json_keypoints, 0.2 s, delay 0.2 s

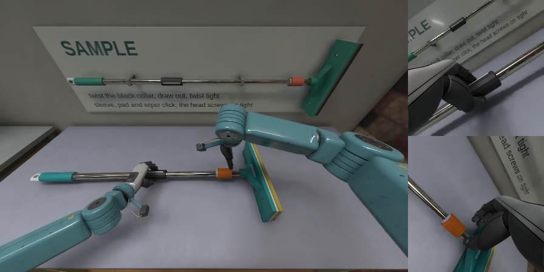R 485 -93 130, -24 -22 -95, 97 -2 -24, 39, tips 15 20 124, 21 74 125, 4 74 125. L 482 203 42, 48 -22 -85, -87 -2 -49, 19, tips 16 -30 123, 20 -65 125, 4 -64 124. Base. Head 0 41. Camera 168 0 531, 75 0 -66, 0 -100 0
{"right": {"points": [513.0, -66.4, 243.3, 455.8, -92.7, 136.9, 513.5, -93.8, 122.8], "thumb": [15.0, 19.6, 124.4], "index": [20.7, 74.0, 125.0], "middle": [4.1, 74.0, 125.3]}, "left": {"points": [423.6, 229.2, 143.4, 464.5, 202.6, 32.1, 498.5, 203.6, 51.2], "thumb": [15.6, -30.1, 123.4], "index": [20.0, -64.6, 124.8], "middle": [4.1, -63.6, 124.2]}, "base": [0.0, 0.0, 0.000], "head": [0.001, 0.720]}

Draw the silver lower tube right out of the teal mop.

{"right": {"points": [512.5, -66.6, 243.6, 455.3, -92.8, 137.1, 513.2, -93.9, 123.0], "thumb": [15.1, 19.2, 124.5], "index": [20.7, 74.2, 125.1], "middle": [4.1, 74.2, 125.4]}, "left": {"points": [459.2, 230.0, 157.7, 472.3, 203.7, 40.9, 491.9, 203.9, 44.8], "thumb": [17.6, -51.1, 116.4], "index": [20.0, -49.7, 119.4], "middle": [4.9, -58.6, 122.3]}}
